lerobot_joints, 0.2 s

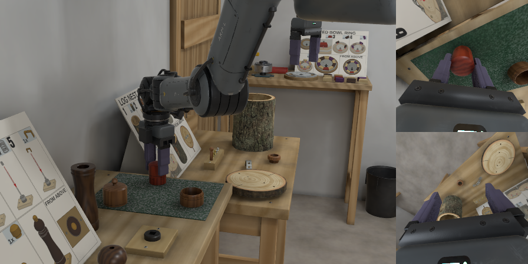R joints -39 117 20 111 -62 11 128, 408 -448 301, 0 0 -100, 0 100 0, 94. L joints 25 -11 -21 57 3 -85 105, 536 34 42, 0 0 -100, -100 9 0, 45. Torso joints 762. Base. Camera -389 854 487, 66 -70 -27, -72 -69 1
{"right_j1.pos": -39.3, "right_j2.pos": 116.8, "right_j3.pos": 20.2, "right_j4.pos": 111.0, "right_j5.pos": -62.2, "right_j6.pos": 11.4, "right_j7.pos": 127.6, "right_grip.pos": 100, "left_j1.pos": 25.2, "left_j2.pos": -10.8, "left_j3.pos": -20.7, "left_j4.pos": 57.3, "left_j5.pos": 3.5, "left_j6.pos": -84.9, "left_j7.pos": 104.8, "left_grip.pos": 48, "t1.pos": 761.9, "forward.pos": 0.0, "left.pos": 0.0, "turn_left.pos": 0.0}

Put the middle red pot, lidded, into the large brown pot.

{"right_j1.pos": -39.3, "right_j2.pos": 116.8, "right_j3.pos": 20.2, "right_j4.pos": 111.1, "right_j5.pos": -62.2, "right_j6.pos": 11.4, "right_j7.pos": 127.6, "right_grip.pos": 100, "left_j1.pos": 25.3, "left_j2.pos": -10.9, "left_j3.pos": -20.6, "left_j4.pos": 56.2, "left_j5.pos": 3.5, "left_j6.pos": -83.7, "left_j7.pos": 104.7, "left_grip.pos": 37, "t1.pos": 761.6, "forward.pos": 0.0, "left.pos": 0.0, "turn_left.pos": 0.0}
